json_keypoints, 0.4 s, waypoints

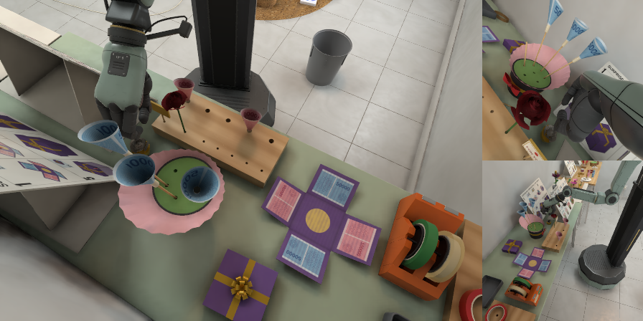R 642 -68 882, 18 -5 -98, 98 -3 18, 4, tips 22 39 129, 24 73 130, 8 52 90, -13 48 80. Camera 944 165 1369, -46 -2 -89, -11 99 4
{"arm": {"points": [620.7, -61.4, 999.7, 630.3, -67.3, 879.6, 653.7, -68.0, 883.9], "thumb": [22.2, 39.5, 128.5], "index": [24.1, 72.6, 130.4], "middle": [7.8, 52.2, 89.5], "ring": [-13.5, 48.5, 79.6]}}

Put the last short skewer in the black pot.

{"arm": {"points": [639.7, -60.5, 903.5, 644.0, -57.5, 783.0, 667.9, -55.4, 786.3], "thumb": [22.2, 38.8, 128.7], "index": [23.8, 72.0, 130.6], "middle": [7.8, 52.1, 89.6], "ring": [-12.7, 48.5, 80.1]}}
